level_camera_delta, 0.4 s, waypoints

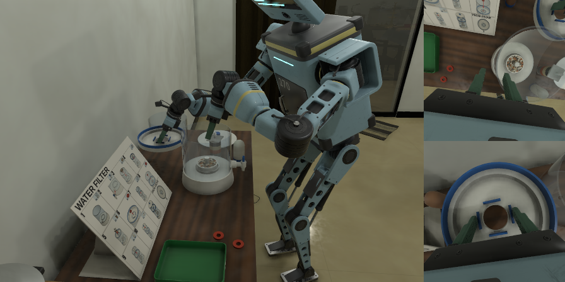R -252 617 1259, -50 86 4, 8 -1 100, 77. L -21 480 995, -30 95 5, 18 1 98, 39. Base. Camera 761, -1 46 89, 100 3 0

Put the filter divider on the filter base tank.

R538382515501498500490 L522544399499472504503
